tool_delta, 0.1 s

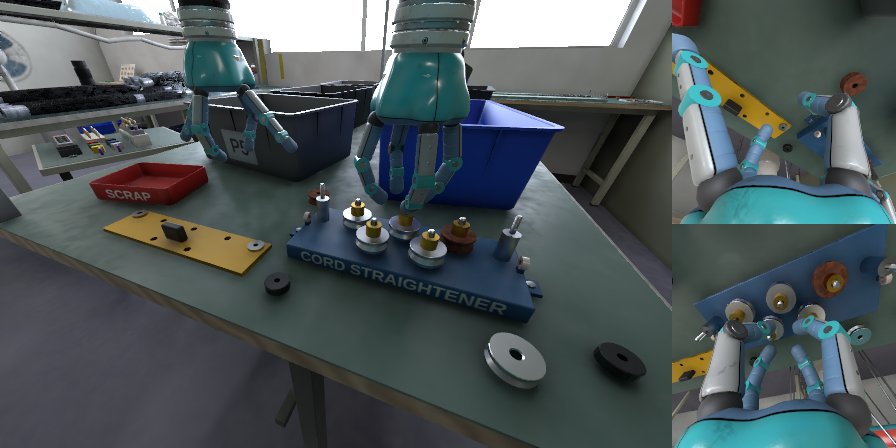R 72 117 247, -1 100 1, 5 1 -100, 30, tips 0 -21 123, 22 0 123, 0 22 123, -22 0 123. L -149 102 368, 0 100 -1, 37 1 93, 43, tips 0 28 123, 94 0 110, 0 -28 123, -96 0 109. Base. Head 22 32. Camera 213, 0 54 84, 100 0 0

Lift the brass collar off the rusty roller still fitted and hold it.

R543501498500500500499t500500500i500500499m500499499r500500500 L500500500t500500500i502500498m500500500r501500500 B500500500
